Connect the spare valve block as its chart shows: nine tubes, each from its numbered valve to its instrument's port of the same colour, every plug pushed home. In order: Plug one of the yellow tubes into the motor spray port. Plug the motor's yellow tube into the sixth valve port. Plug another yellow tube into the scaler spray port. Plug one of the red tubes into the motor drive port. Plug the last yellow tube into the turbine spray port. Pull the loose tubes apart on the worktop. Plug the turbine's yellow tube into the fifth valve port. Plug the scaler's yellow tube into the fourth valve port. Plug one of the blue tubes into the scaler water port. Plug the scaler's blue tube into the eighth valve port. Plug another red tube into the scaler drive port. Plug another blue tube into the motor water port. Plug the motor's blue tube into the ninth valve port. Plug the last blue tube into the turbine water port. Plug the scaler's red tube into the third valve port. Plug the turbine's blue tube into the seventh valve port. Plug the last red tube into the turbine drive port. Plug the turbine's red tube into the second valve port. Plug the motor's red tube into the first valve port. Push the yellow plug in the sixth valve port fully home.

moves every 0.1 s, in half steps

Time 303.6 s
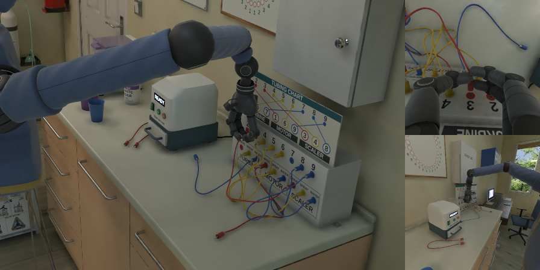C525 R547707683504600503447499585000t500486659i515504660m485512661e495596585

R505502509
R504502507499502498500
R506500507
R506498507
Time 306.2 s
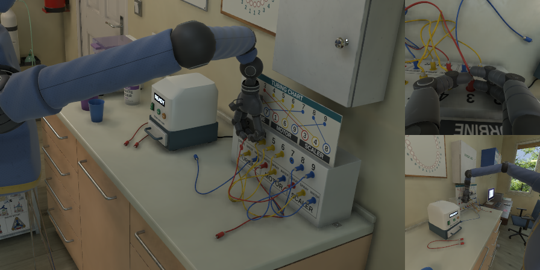C525 R552709687506600503448500586000t500486659i515504661m485512660e497598590

Rt500508495i500494496m500492496
hold
R496496501t500509495i500493496
hold
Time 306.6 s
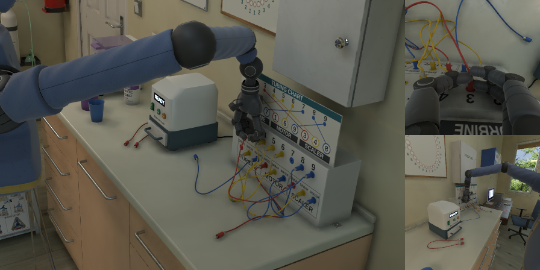C525 R552709687506600503448500585000t500486659i515504661m485512660e497598590

Rt500510494i500493495m500491496
hold
R496496501t500511494i500492495m500490496
Rt500512493m500490495
Ri500491494m500489495
hold
Rt500512492
R501496504t500509494i500495496m500492496
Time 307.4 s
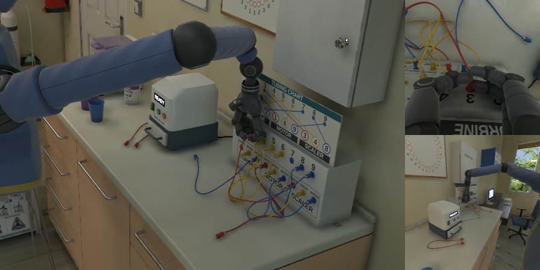C525 R552708687505600503448500585000t500486659i515504660m485512660e497597590

R505496505t500502497i500505498m500499498
R506496507t500496499i500512499m500504499
Rt500495500i500512500m500504500
Ri500510500m500504500
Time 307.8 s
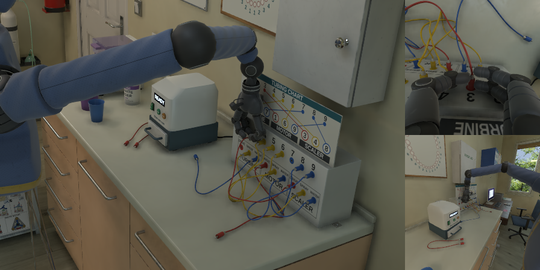C525 R553708687505600503448500585008t500483658i515513659m485515660e497598591

Rt500497501i500504501
Rm500501500
hold
R496500499
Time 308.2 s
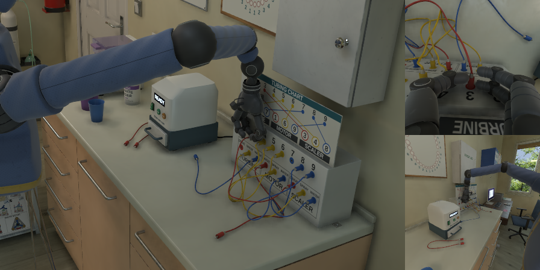C525 R553708687506600503448500585013t500482658i515517660m485517660e497597591

R495500497
R495498497
R495496497
R493490498
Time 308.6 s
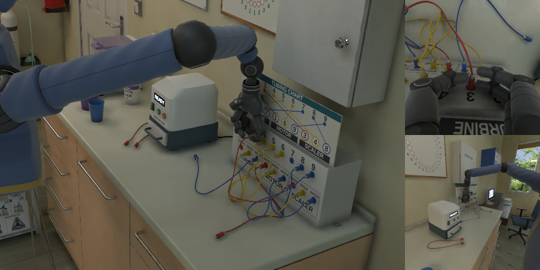C525 R553708687506600503448500585013t500482659i515517660m485517660e497597590

R491484498
R485476500500498500500
R475470501498494501500t500497500i500503500m500503501
R459466511499482502500t500495500i500505500m500506501
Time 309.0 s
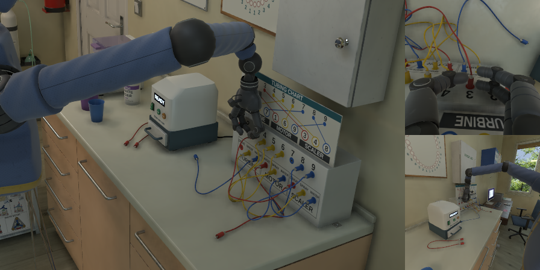C525 R550704686505600503446501584015t500480659i515517660m485517660e496595589

R447466525499468502500i500505500m500505500
R432476548499450502500e491474527
R421486567499436502500e492472548
R414494580497426503500
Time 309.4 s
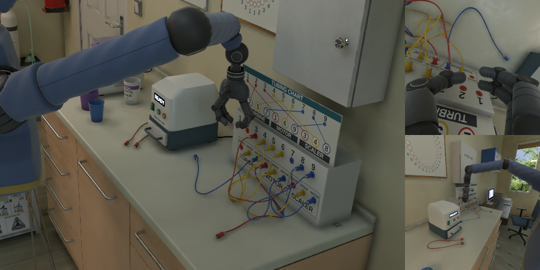C525 R536699696503600503420500560024t500476659i515522660m485522660e493588594

R411504585497420503500
R413516584497422503500
R415526583499424502500e497492580
R428534570499434502500e497498573
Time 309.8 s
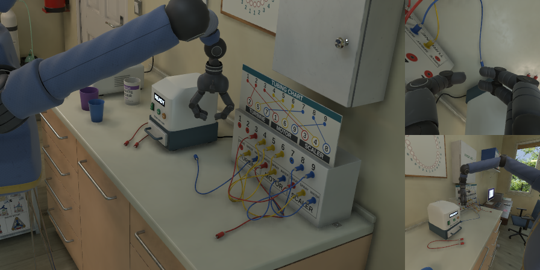C525 R517703714500600501400500505024t500476659i515522660m485522660e492585611

R439540556498446501500e500508562
R457544541500462500500e506518546
R472546526500476500500
R486546510
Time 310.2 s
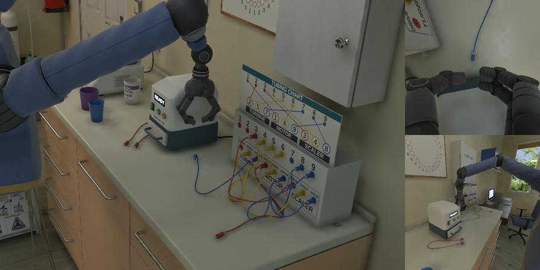C525 R508713723500600499403500474024t500476659i515522660m485522660e492587622

R493546504
R496542501502500499500
R496542501
R496542501
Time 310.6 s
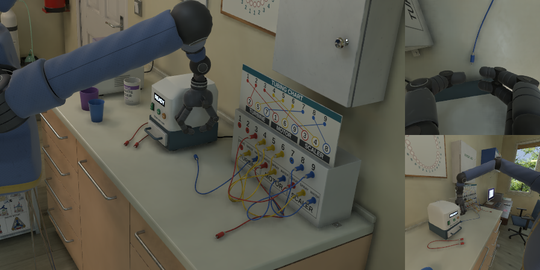C525 R507723723500600500404500473024t500476659i515522660m485522660e495593623

R496544501e511530509
R498542501e509526510
R498540501500500500500
R496536501
